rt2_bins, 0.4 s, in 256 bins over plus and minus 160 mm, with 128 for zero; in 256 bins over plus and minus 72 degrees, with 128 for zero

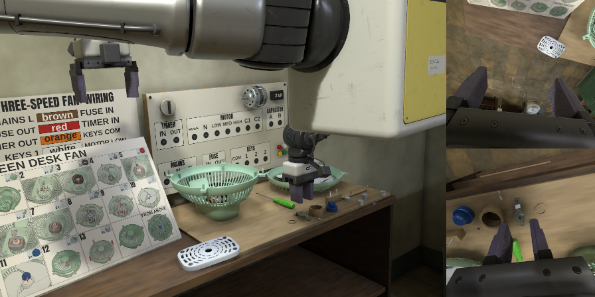R 343 -186 76, 0 0 -100, 7 100 0, 29. L 416 306 402, 0 0 -100, 0 -100 0, 94. Base. Camera -314 591 431, 77 -60 -20, -62 -78 -6

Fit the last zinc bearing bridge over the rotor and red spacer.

0 128 127 109 128 128 128 176 128 128 128 128 128 128 0 128 128 128
